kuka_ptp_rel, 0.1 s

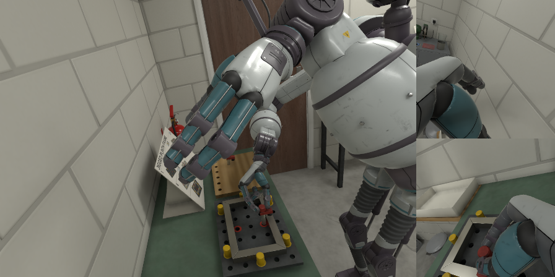R joints 60 37 -79 114 30 -38 102, 560 138 966, -15 77 -62, 99 11 -10, 6, tips 21 40 152, 23 78 154, 9 56 79. L joints 65 51 -14 114 16 -107 105, 708 501 1462, 81 -5 -59, -9 -99 -5, 119, tips 21 14 152, 30 -130 154, 6 -130 154. Torso joints 557. Base. Camera 676 799 1596, 3 -90 -44, -98 7 -19

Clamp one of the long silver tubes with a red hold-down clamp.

R: PTP_REL {A1 -0.16, A2 -0.07, A3 0.00, A4 -0.12, A5 -0.16, A6 0.08, A7 -0.02}
R: GRIP(0.0)
